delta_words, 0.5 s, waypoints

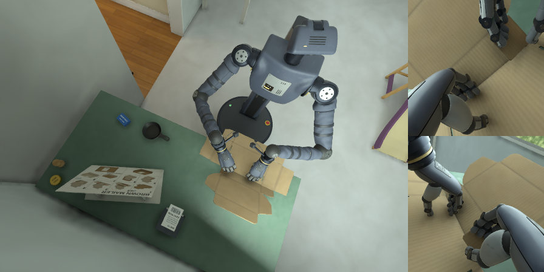R 220 1128 167, 32 94 -10, 31 -21 -93, 26, tips 15 26 124, 21 67 126, 4 67 125, -13 68 121, -28 70 109. L 340 1178 129, -1 100 -2, 53 2 85, 40, tips 15 -19 125, 21 -74 125, 4 -74 125, -13 -75 121, -27 -77 110. Base. Camera 1981, 5 96 28, 100 -5 0

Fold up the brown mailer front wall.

R left 14 down 2 near 10 tipaway 0 open 1t500500500i500500499m500501500r500500500l500499500 L left 12 down 18 near 8 tipaway 0 open 3t506504501i500500500m500500500r500500500 B489500513
